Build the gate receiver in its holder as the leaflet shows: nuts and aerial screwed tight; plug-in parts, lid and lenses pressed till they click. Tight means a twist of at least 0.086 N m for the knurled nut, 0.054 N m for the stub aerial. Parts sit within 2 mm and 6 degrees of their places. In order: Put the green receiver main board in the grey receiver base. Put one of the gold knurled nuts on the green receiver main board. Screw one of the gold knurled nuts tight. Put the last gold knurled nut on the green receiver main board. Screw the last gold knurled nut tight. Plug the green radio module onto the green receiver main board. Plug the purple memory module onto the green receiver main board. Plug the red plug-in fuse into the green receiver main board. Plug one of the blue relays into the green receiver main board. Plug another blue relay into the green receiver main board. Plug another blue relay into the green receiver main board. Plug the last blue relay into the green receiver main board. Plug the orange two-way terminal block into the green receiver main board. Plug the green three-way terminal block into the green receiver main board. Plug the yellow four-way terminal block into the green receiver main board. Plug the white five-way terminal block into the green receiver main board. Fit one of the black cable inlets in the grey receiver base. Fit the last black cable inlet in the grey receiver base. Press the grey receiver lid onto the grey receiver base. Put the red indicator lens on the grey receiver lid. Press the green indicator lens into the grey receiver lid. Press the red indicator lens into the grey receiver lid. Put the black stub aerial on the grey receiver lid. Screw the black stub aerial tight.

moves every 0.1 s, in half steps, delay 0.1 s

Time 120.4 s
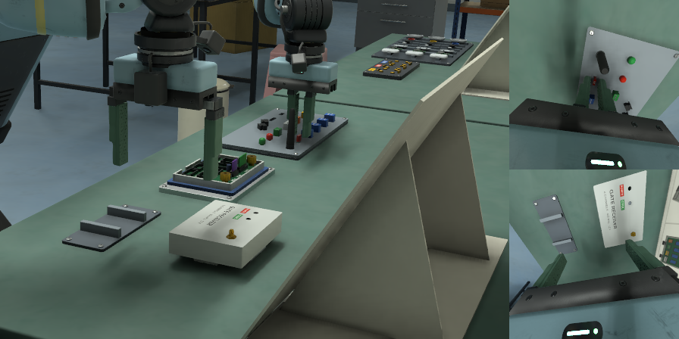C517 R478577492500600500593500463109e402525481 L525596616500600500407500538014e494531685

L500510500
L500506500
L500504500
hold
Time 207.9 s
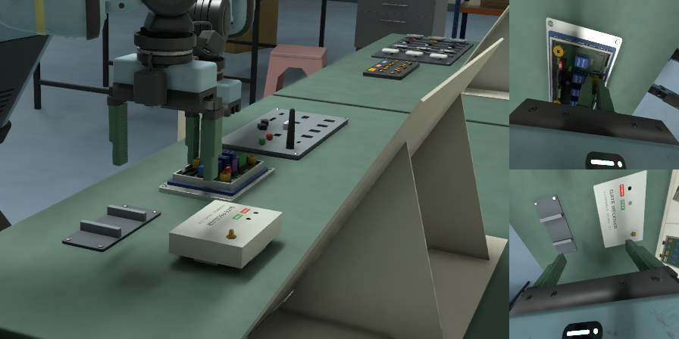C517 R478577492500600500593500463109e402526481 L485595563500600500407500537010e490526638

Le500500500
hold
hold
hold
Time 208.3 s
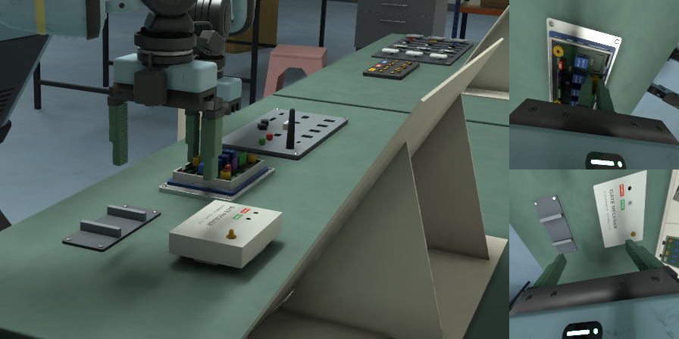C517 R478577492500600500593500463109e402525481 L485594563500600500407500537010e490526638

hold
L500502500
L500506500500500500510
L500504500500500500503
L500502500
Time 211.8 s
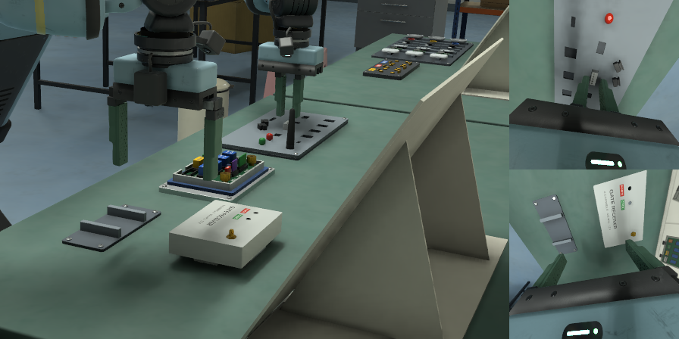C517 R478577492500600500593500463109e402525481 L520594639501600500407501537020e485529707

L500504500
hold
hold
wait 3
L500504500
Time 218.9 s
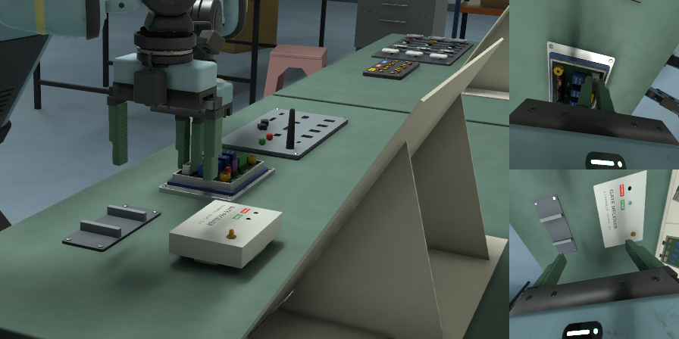C517 R478577492500600500593500463109e402525481 L483594555500600500407501537010e487527630

L500522500
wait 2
L500510500
L500500500
L500496500500500502500
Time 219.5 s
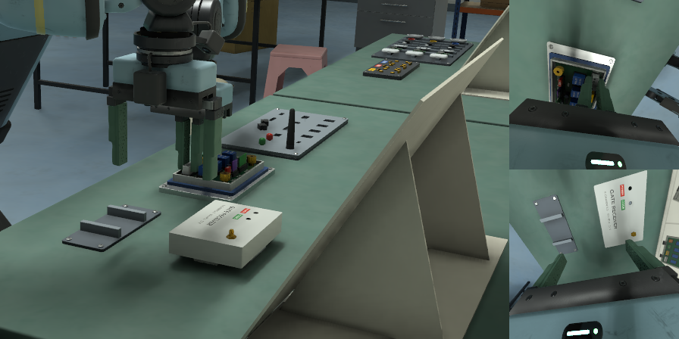C517 R478577492500600500593500463109e402525481 L483594555500600500407500537010e487527630

L500494500
L500494500
hold
hold
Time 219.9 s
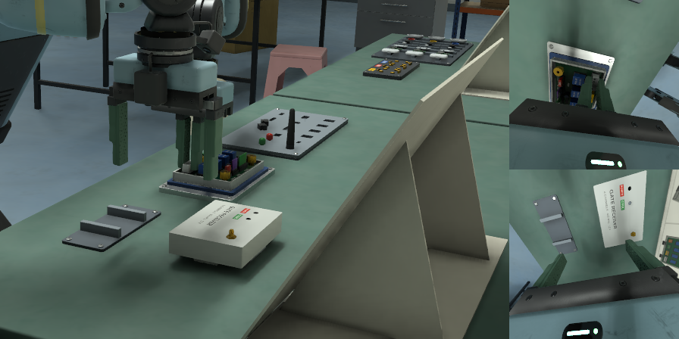C517 R478577492500600500593500463109e402525481 L482594555499600500407499537010e488527631

hold
hold
L500502500
L500506500500500498510
L500506500500500498503
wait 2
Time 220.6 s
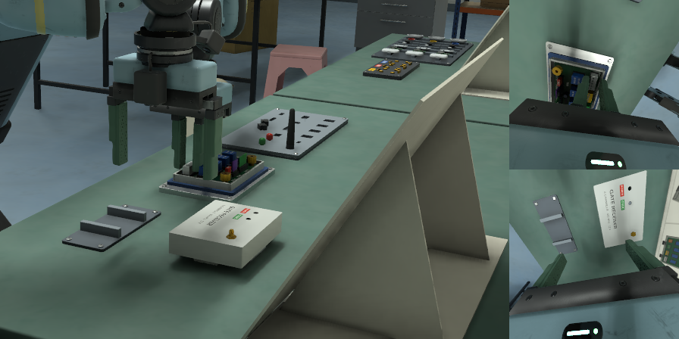C517 R478577492500600500593500463109e402525481 L482594555500600500407500537013e488527631

hold
hold
hold
hold
L500490500
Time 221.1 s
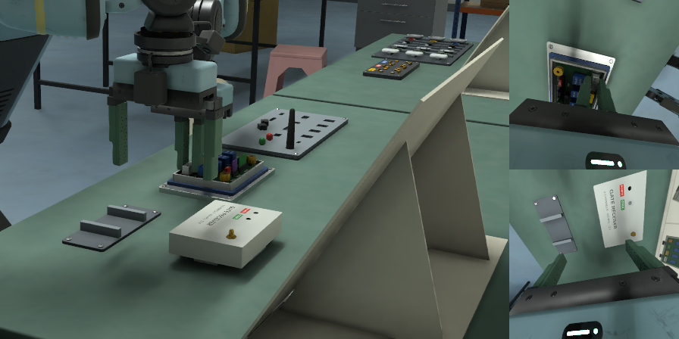C517 R478577492500600500593500463109e402525481 L483595555500600500407500537013e488527631

L500478500
L502468504
L503464508502502502509
L507464523502508502500
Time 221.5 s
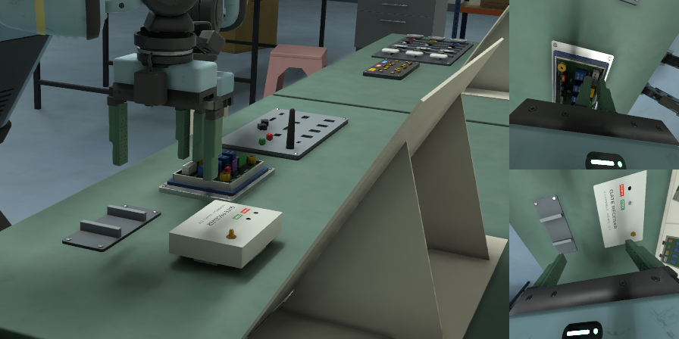C517 R478577492500600500593500463109e402525481 L483588556500600500407500538017e488524632

L515468540500516500500
L522474564500524500500
L528476581500532500500e522482582
L534480597500538500500e522486596
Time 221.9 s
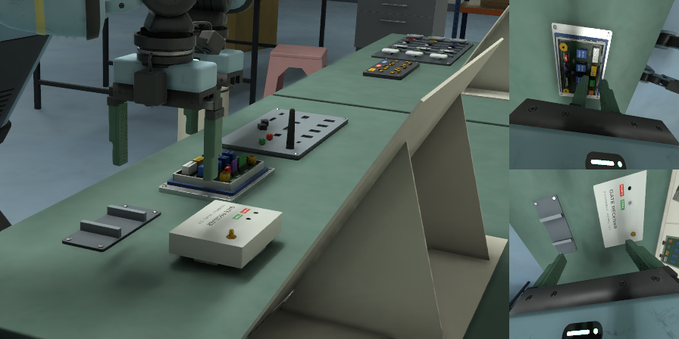C517 R478577492500600500593500463109e402525481 L487582569500600500415500553022e492520645

L538486608500542500500e518492611
L541494616500544500500
L541500618502544500500
L543500618502544498500
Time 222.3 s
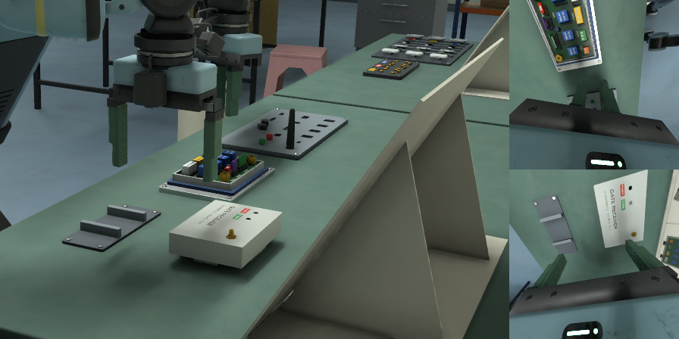C517 R478577492500600500593500463109e402525481 L496580594500600500437500578022e494520670

L541506618502542500500
L541510618502542500500e479514609
L541512616502542500500e472514602
L538514612502540500500e467516595
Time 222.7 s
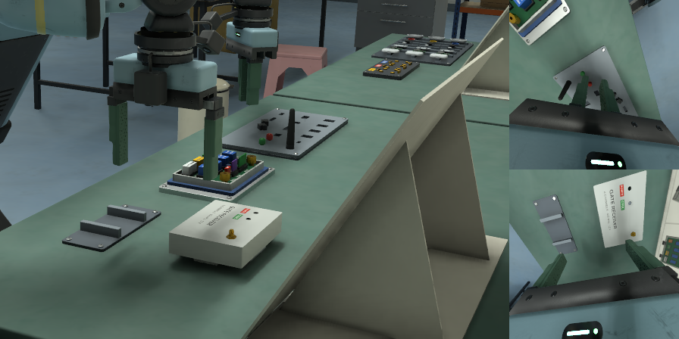C517 R478577492500600500593500463109e402525481 L504582620500600500466500594022e490524695

L535520606502538500500
L531522591500532500500
L525526573502524500500
L518530550502514500500
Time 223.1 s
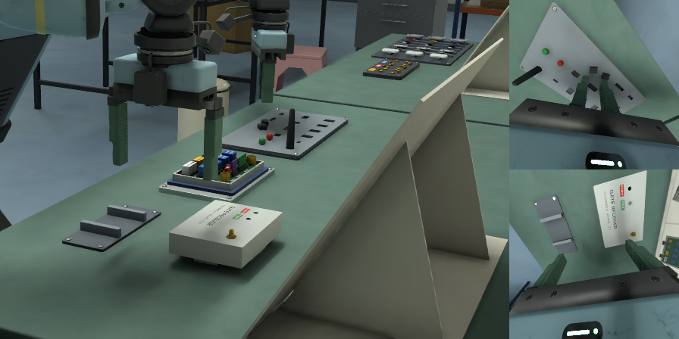C517 R478577492500600500593500463109e402525481 L511587640500600500489500599022e483529711

L512532529
L506530513
L500524504
L500516500
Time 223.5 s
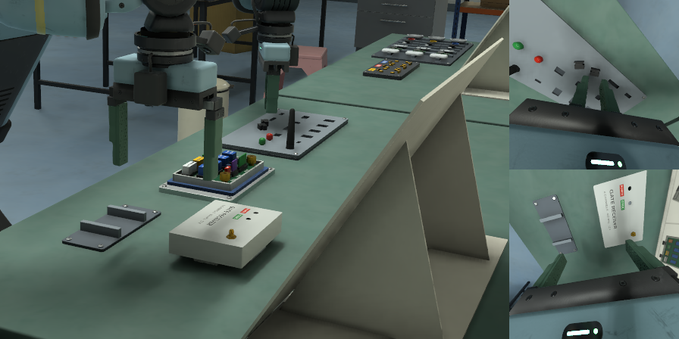C517 R478577492500600500593500463109e402525481 L512593644500600500491500600022e481531713

L500510498
L500506498
L500504500
hold
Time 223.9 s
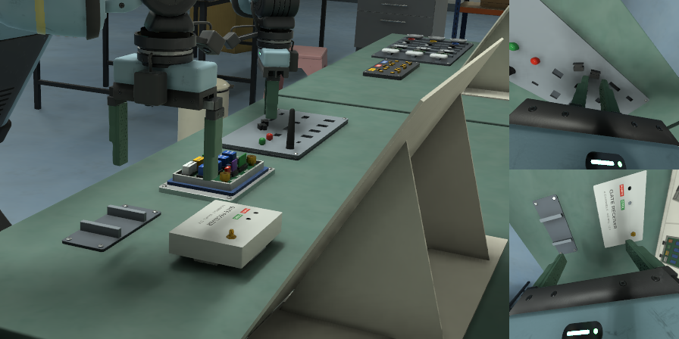C517 R478577492500600500593500463109e402525481 L512595644500600500491500600022e482532713

hold
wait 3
L500504500
L500508498
L500508498
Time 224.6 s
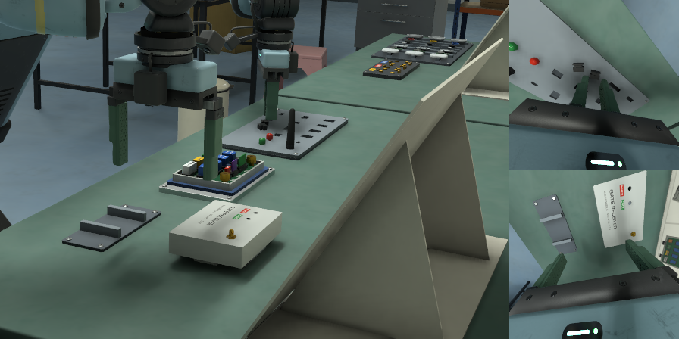C517 R478577492500600500593500463109e402525481 L512596644500600500491500600022e482532713

L500506500
L500508500
L500512500
L500510500
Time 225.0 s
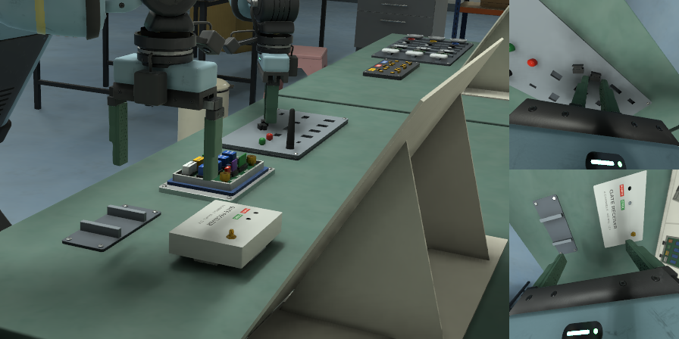C517 R478577492500600500593500463109e402525481 L512598644500600500491500600022e482533713

L500506500
hold
L500502500
L500502500500500498478
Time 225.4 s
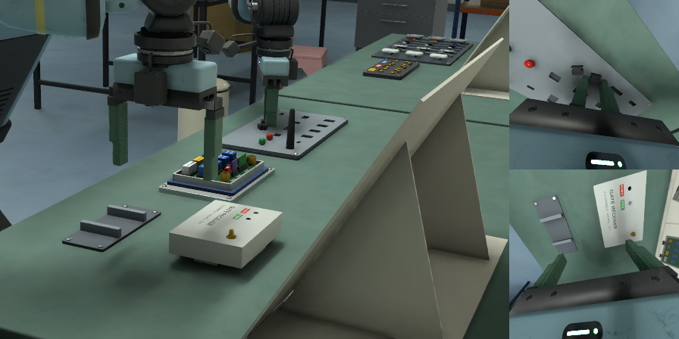C517 R478577492500600500593500463109e402525481 L512599644500600500491500600022e482533713

hold
hold
hold
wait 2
L500490500
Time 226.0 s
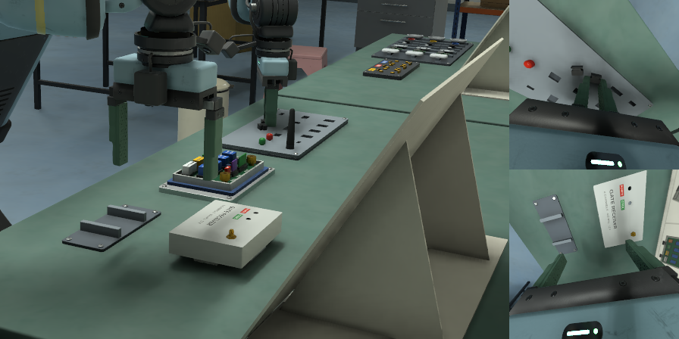C517 R478577492500600500593500463109e402525481 L512599644501600500491500600017e482533713

L500478500e500484500
L498468496
L497464492500498502500
L494468487500490502500
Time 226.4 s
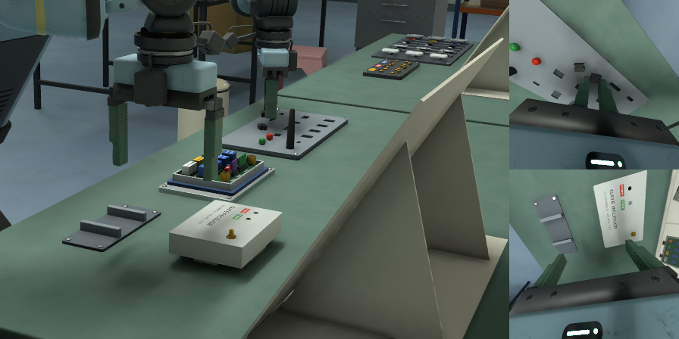C517 R478577492500600500593500463109e402525481 L512592643500600500490500600017e482530713

L492476481500478500500
L489478473500466500500
L486478466500456500500
L483480458500446500500
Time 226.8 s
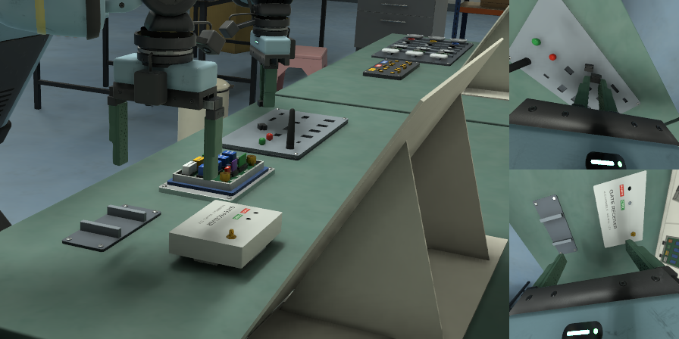C517 R478577492500600500593500463109e402525481 L509587637500600500467500594017e484528709

L480480450498438500500
L477482446498432500500e519482457
L475484443498430502500e518476453
L474486441498432502500
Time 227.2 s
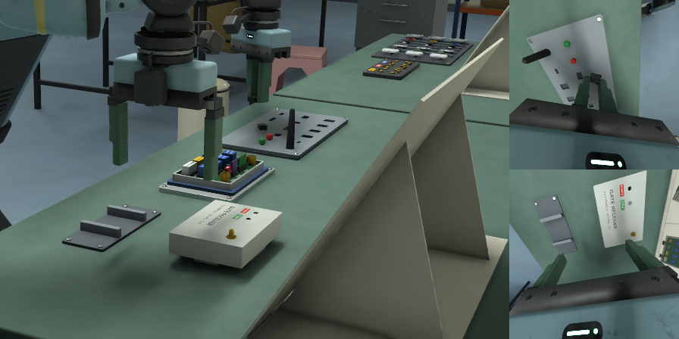C517 R478577492500600500593500463109e402525481 L505583626500600500425500567017e488524700

L474490441500432500500
L474492441500430500500
L472494441498430500500
L472496441498430500500e511482444
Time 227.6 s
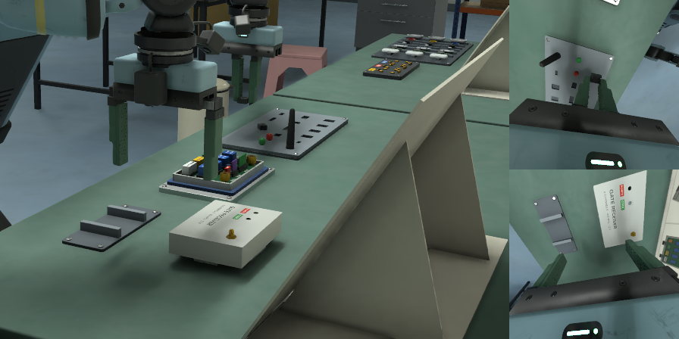C517 R478577492500600500593500463109e402525481 L499581613500600500402500520017e492522688

L474496439500430502500
L474498439500430502500
L472500439498430500500
L474500439498430500500
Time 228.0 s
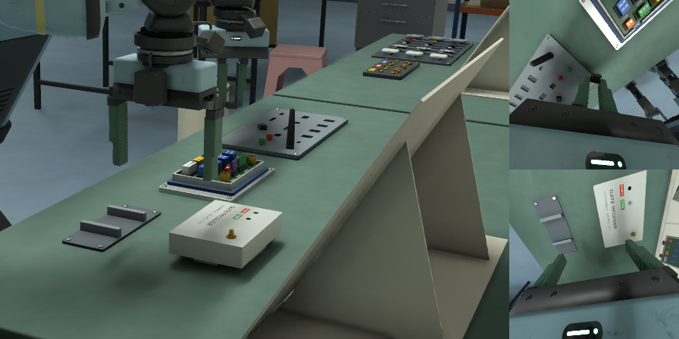C517 R478577492500600500593500463109e402525481 L493581599500600500405500467017e494519675

L472502439500432500500e500484437
L474506441500432500500e498486434
L475506443500434500500e495486440
L478508450498440502500
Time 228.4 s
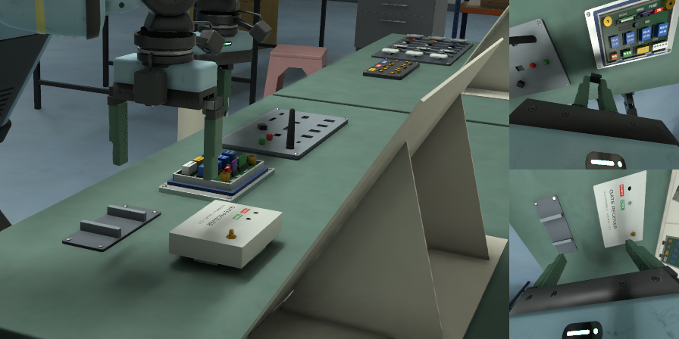C517 R478577492500600500593500463109e402525481 L488582586500600501434500425017e493516661

L480508456498450500500
L483510464500460500500
L486514469500470500500
L489522475500484500500
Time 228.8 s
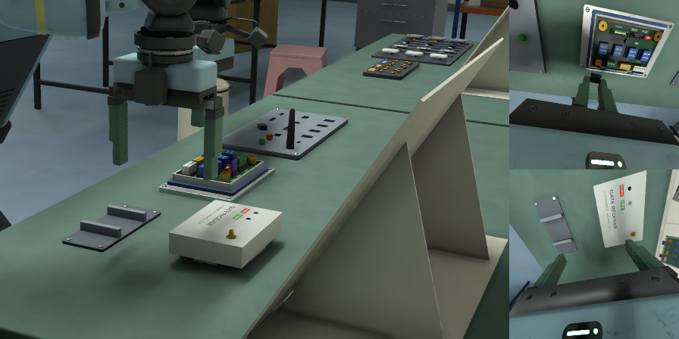C517 R478577492500600500593500463109e402525481 L484584578500600500461500408017e492516652

L492530483
L497530490
L500524496
L500516500
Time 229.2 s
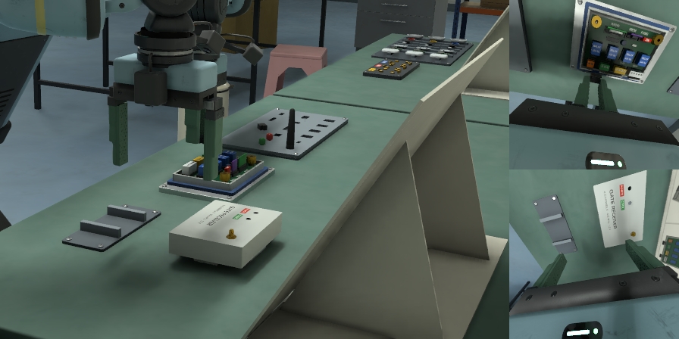C517 R478577492500600500593500463109e402525481 L483590575500600500463500407017e492519649

L500510502
L500506500
hold
hold
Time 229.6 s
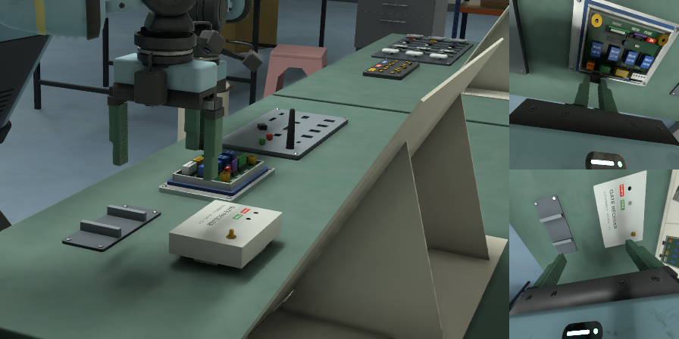C517 R478577492500600500593500463109e402525481 L483592575500600500462500407017e493520649

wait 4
L500506500
L498510502
L496512500
L498512500
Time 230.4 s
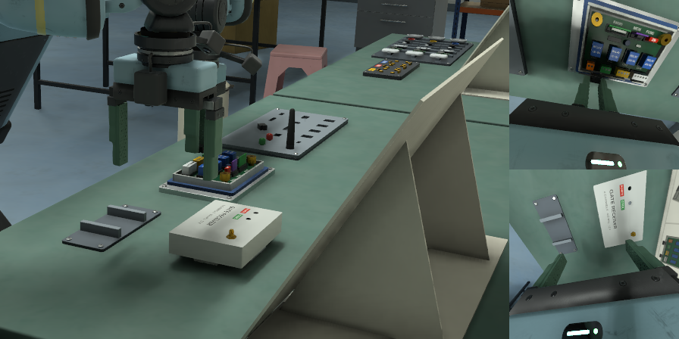C517 R478577492500600500593500463109e402525481 L483593575500600500462500407017e493521649

L498510500
L500508500
L500506500
L500506500
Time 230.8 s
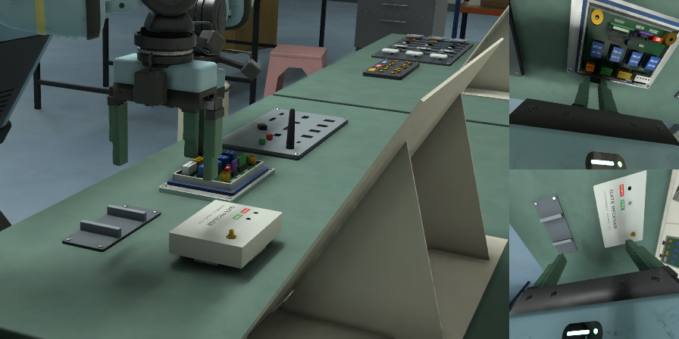C517 R478577492500600500593500463109e402525481 L483595575500600500462500407017e493522648

L500508500
L500508500
L500506500
L500506500
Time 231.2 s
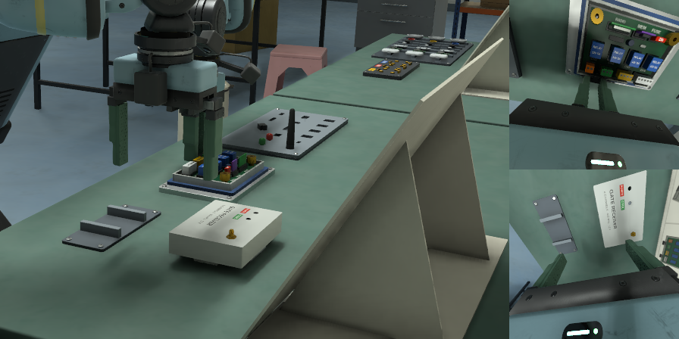C517 R478577492500600500593500463109e402525481 L483597575500600500462500407017e493522648

L500506500
L500506500
L500504500
hold
hold
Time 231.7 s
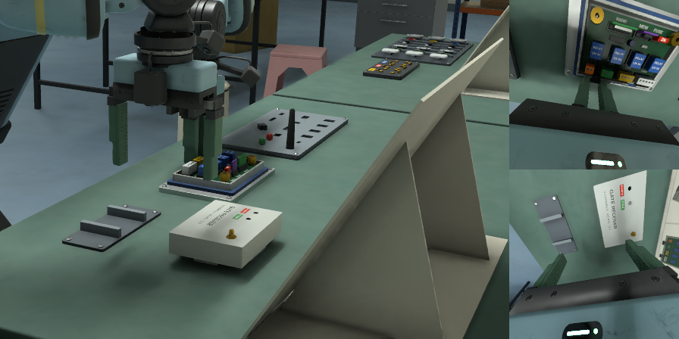C517 R478577492500600500593500463109e402525481 L483598575500600500462500407017e493523648

L498502500
L496500502500498502510
L496500502500498502507
L498500500500500500500
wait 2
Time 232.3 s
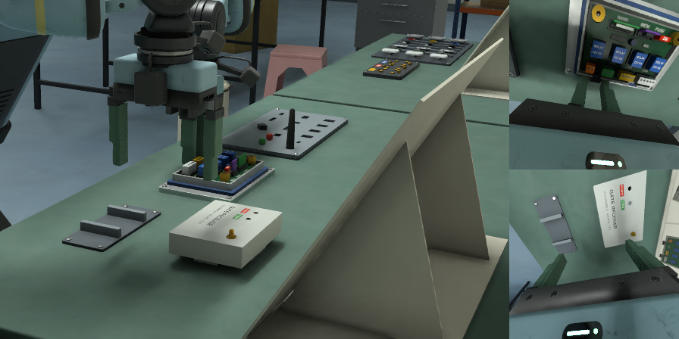C517 R478577492500600500593500463109e402525481 L482598575500600500463500407024e493523648

hold
L500490500
L500478500
L502466502
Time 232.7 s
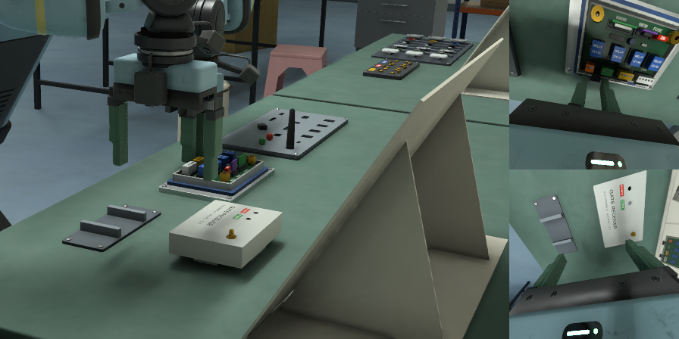C517 R478577492500600500593500463109e402525481 L482595575500600500463500407024e493522648

L503462506500502500503
L505466511500510500500
L508474517500518500500
L513478523500530500500e501486524
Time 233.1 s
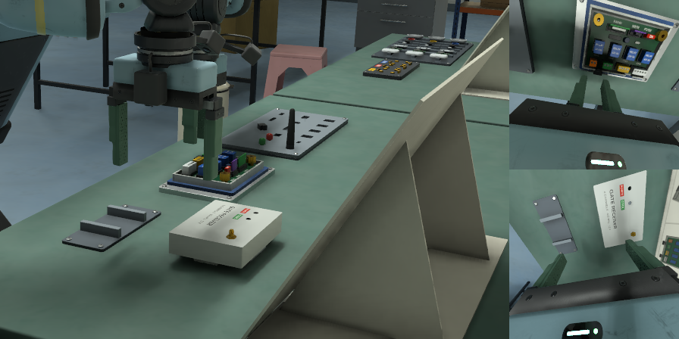C517 R478577492500600500593500463109e402525481 L483588578500600500456500410027e493518652

L516480530500542500500
L519480540500554500500
L524482547500562500500
L527486553500566500500
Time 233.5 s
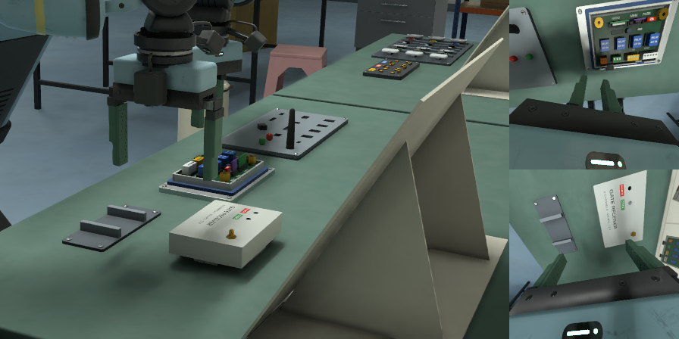C517 R478577492500600500593500463109e402525481 L487584586500600500425500434027e494517661

L527490557500570498500
L528492559500570498500
L530494559502570500500e497504559
L530498559502570500500e495504555
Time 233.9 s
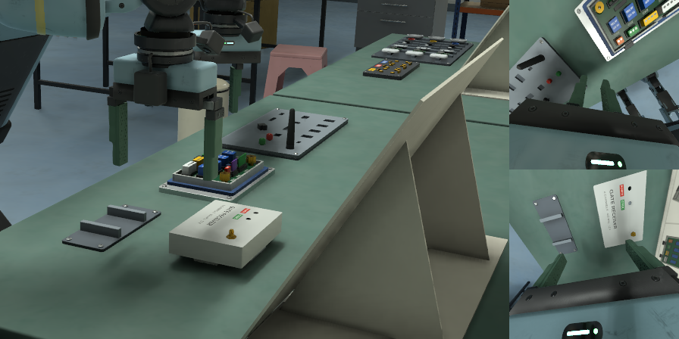C517 R478577492500600500593500463109e402525481 L493582599500600500402500481027e494519675

L528500559500572500500e493510559
L528502561500572500500e491514560
L530504561500570498500e489514558
L530506561502570498500e487512556
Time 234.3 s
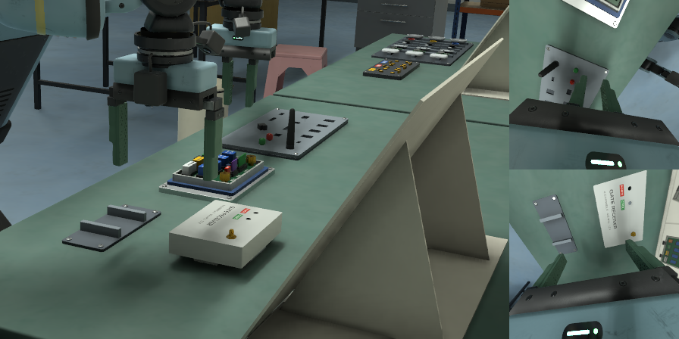C517 R478577492500600500593500463109e402525481 L499582612500600500406500534027e492522688

L530506561502570500500
L530508561502570500500
L530510559500568500500
L527514551500560500500
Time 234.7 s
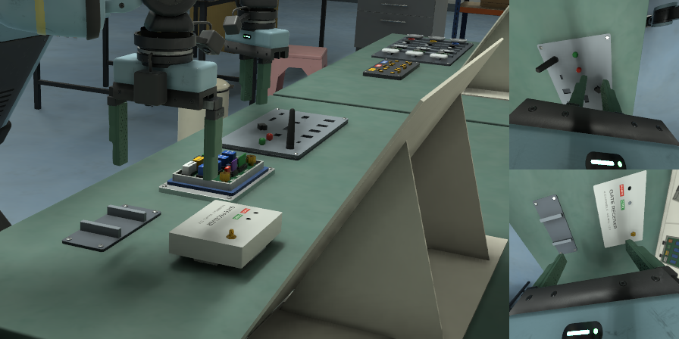C517 R478577492500600500593500463109e402525481 L506584625500600500436500577027e488525700

L522514544502552498500
L517514536502542498500
L514516531500532500500e489502522
L513524525500518500500
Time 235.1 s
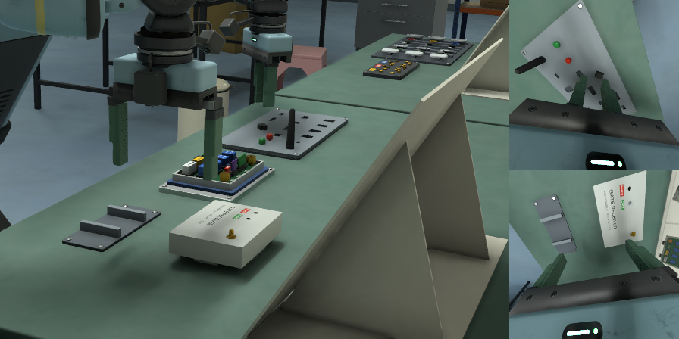C517 R478577492500600500593500463109e402525481 L510587634500600500464500593027e486528706

L510532517
L503532510
L500524504
L500516500
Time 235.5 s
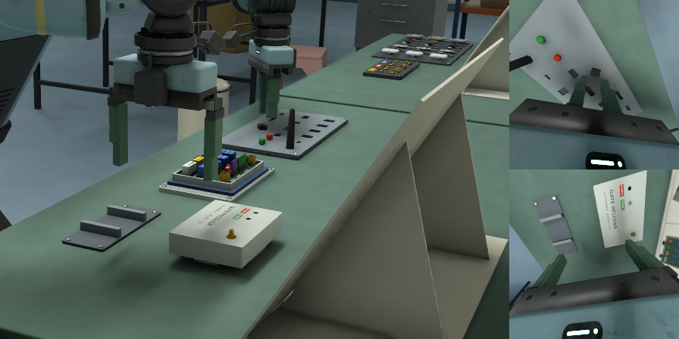C517 R478577492500600500593500463109e402525481 L511594636500600500467500594027e485530708

L500510500
L500506500
L500504500
hold
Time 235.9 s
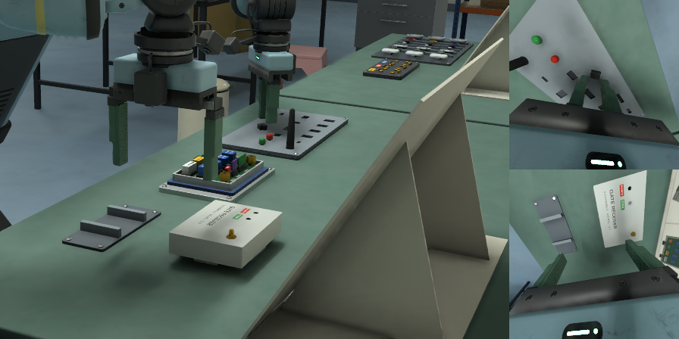C517 R478577492500600500593500463109e402525481 L511595636500600500466500594027e485531707

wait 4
L500504500
L500508500
L500508500
L500506500
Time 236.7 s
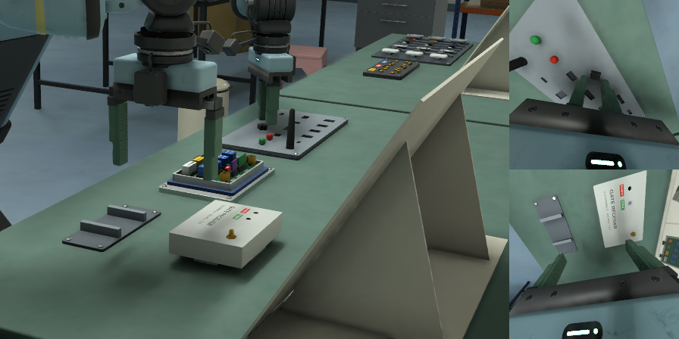C517 R478577492500600500593500463109e402525481 L511596636500600500466500594027e485531707

L500508500
L500510500
L500508500
L500506500
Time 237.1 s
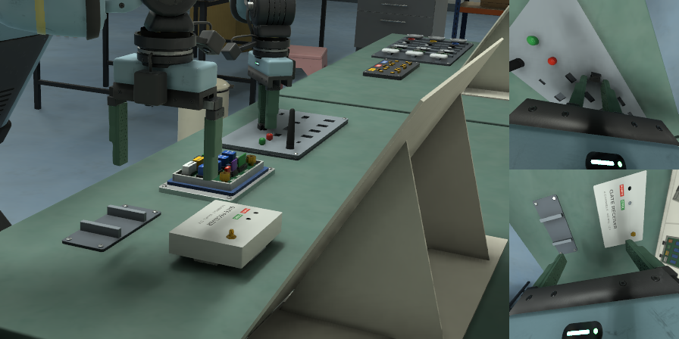C517 R478577492500600500593500463109e402525481 L511598636500600500466500594027e485532707

L500504500
hold
hold
L500500500500502502473
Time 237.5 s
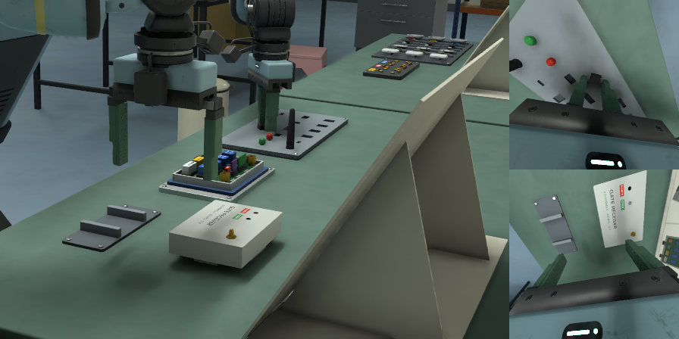C517 R478577492500600500593500463109e402525481 L511599636500600500466500594027e485532707

hold
L500500500500500500500
hold
hold
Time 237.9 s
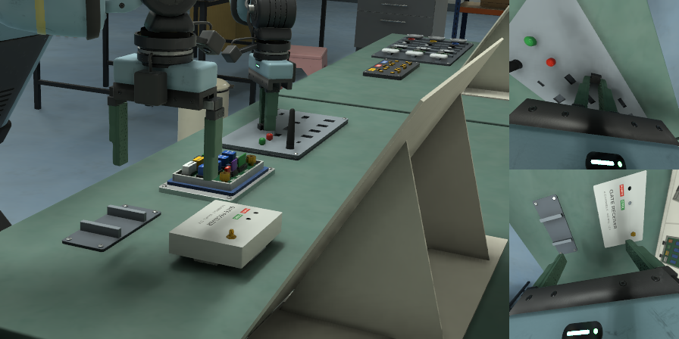C517 R478577492500600500593500463109e402525481 L511599636500600500467500594017e485532707

hold
L500490500
L500478498
L497470492500496500500
L494468485500492500500
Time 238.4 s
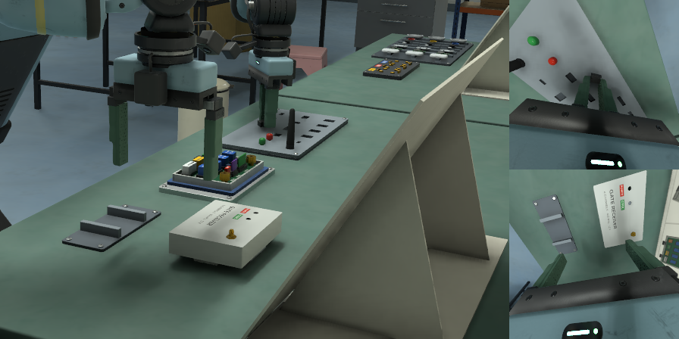C517 R478577492500600500593500463109e402525481 L511596636500600500467500594017e485531707

L489472475500480500500
L486474468500464500500
L480474456500452500500e514480466
L475474445500442502500e517476458
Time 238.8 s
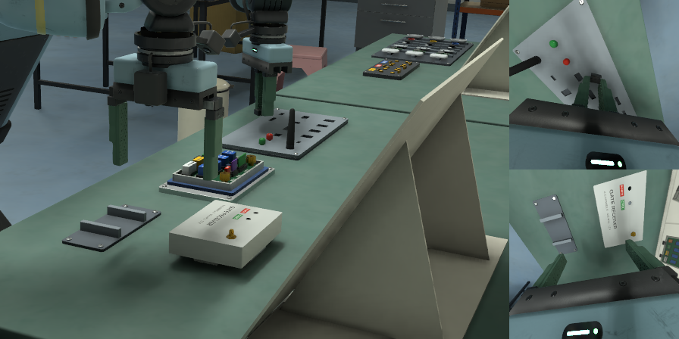C517 R478577492500600500593500463109e402525481 L508589630500600500448500585017e488528702

L470478435498434502500e519478445
L467480430498430500500
L465482426500428500500
L464486424500428502500
